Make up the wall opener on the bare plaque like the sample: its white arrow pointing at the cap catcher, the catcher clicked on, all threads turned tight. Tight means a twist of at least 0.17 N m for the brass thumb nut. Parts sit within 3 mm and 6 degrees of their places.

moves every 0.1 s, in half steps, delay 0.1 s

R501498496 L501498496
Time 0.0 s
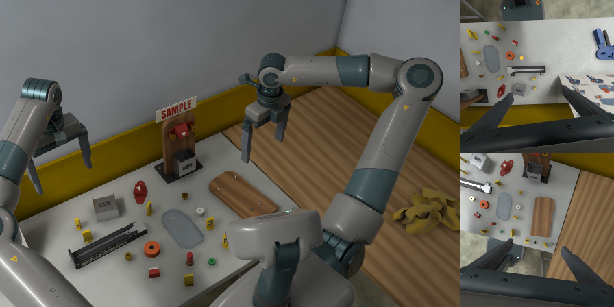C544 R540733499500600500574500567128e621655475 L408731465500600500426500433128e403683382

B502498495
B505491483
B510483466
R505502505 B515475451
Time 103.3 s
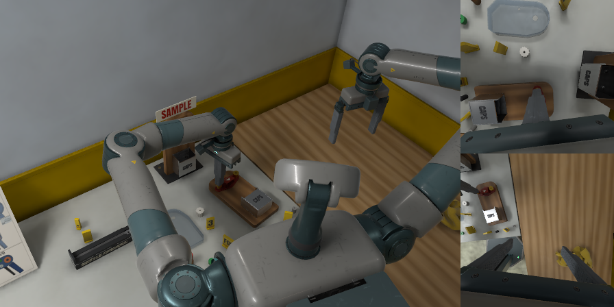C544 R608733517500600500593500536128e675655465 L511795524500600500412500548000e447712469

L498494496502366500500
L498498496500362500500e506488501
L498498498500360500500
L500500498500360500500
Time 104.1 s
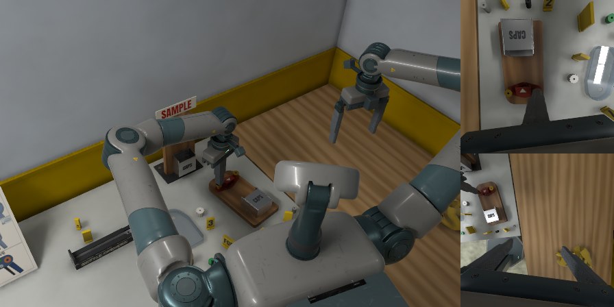C544 R608733517500600500593500536128e675655464 L510795523500600500453500412000e447708469

L500498498500360500500
L500498498500360500500e508488503
L498498498500360500500
L498498496500360500500
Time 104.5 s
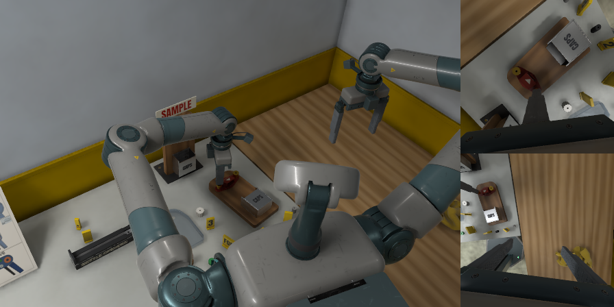C544 R608733517500600500593500536128e675655465 L511795523500600500536500407000e448706469

L500500496500360498500e508482501
L500498496502360500500
L500498498500360500500
L500496498500360500500
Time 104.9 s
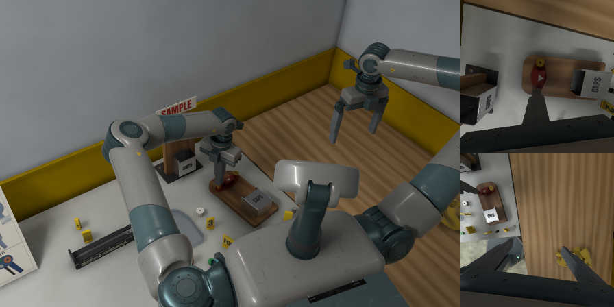C544 R608733517500600500593500536128e675655465 L511795523500600500597500476000e450702469

L498498498500360500500
L498498498502360500500
L498498498500360500500
L500498496500360500500
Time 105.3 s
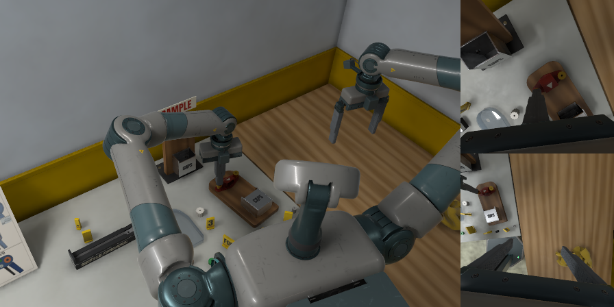C544 R608733517500600500593500536128e675655465 L510795523500600500588500548000e451699469

L500498498500360500500
L500498498500360500500
L500498498500360500500e518474502
L498498496500360500500
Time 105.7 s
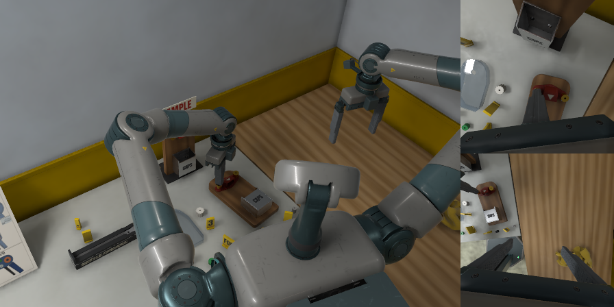C544 R608733517500600500593500536128e675655465 L511795523500600500511500599000e453695469

L498498496500382500500
L500498496500426500500
L500498498
hold
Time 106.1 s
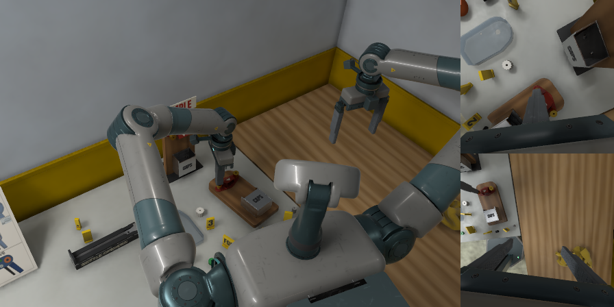C544 R608733517500600500593500536128e675655465 L511795523500600500469500595000e455692469

hold
hold
L500508498
L498518498500508500500
L498518498500548500500
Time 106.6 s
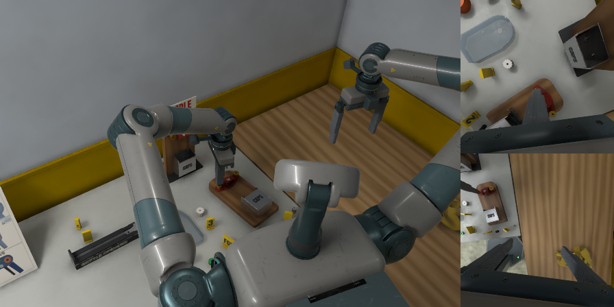C544 R608733517500600500593500536128e675655465 L511796523500600500469500595000e455692469

L498512498500592500500
L498512498500626500500
L498512498500638500500
L498512498500640500500
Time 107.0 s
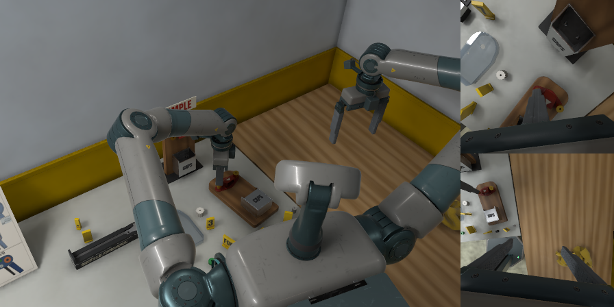C544 R608733517500600500593500536128e675655465 L511796523500600500532500595000e453696469

L498514498500640500500
L498514498500642500500e492528501
L498514498500642500500
L498514498500642500500
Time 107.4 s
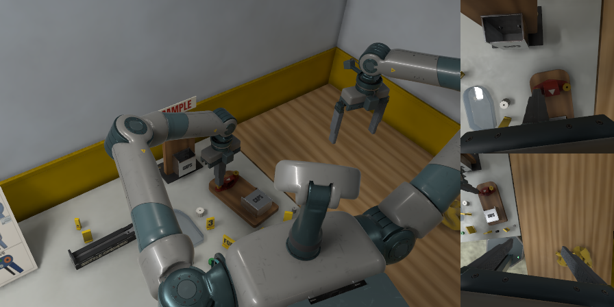C544 R608733517500600500593500536128e675655465 L510796523500600500588500548000e451700469

L500514498500642500500
L500514498500642500500
L500514498500640500500
L500514498500640498500
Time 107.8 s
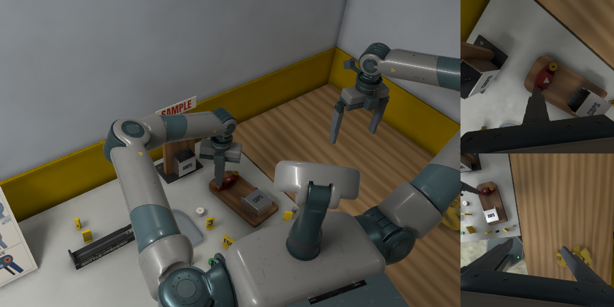C544 R608733517500600500593500536128e675655465 L510796523499600500594501466000e450704469

L500514498500642498500e494526501
L500514498500642500500e494522499
L500514498500642500500e500520502
L500514498500642500500
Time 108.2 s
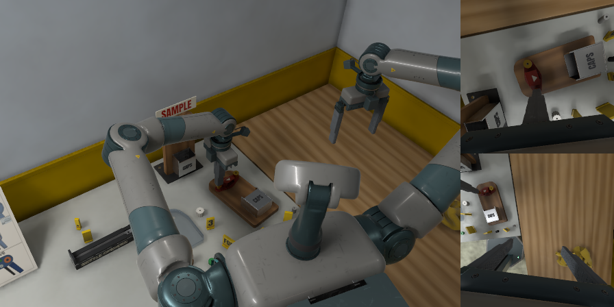C544 R608733517500600500593500536128e675655465 L510796523500600500536500407000e449706469

L500514496500642500500
L500514496500640500500
L500514496500640500500
L500514496500642500500
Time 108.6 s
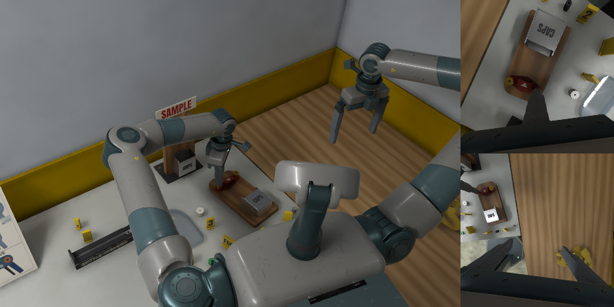C544 R608733517500600500593500536128e675655465 L510796524500600500454500411000e448709469

L500514496500642500500e500520502
L500514496500642500500e502514502
L500514496500640500500
L500514496500642500500
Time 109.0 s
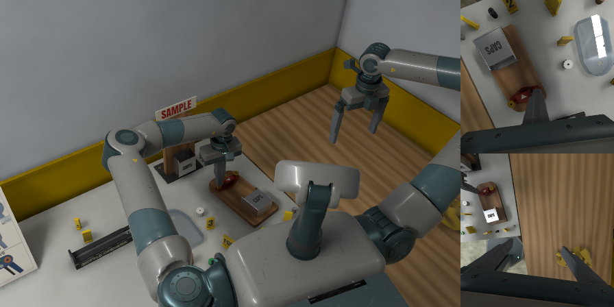C544 R608733517500600500593500536128e675655465 L510796524500600500403500476000e447710469

L500514496500642500500
L498514496500640500500
L498506496500608500500
L498496496
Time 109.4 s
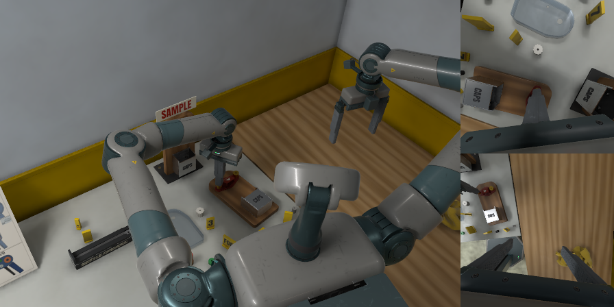C544 R608733517500600500593500536128e675655465 L511796524500600500421500562000e447712469

L498492496500490500500
L498490496500426500500e504486502
L500492496500382500500
L500496496502366500500
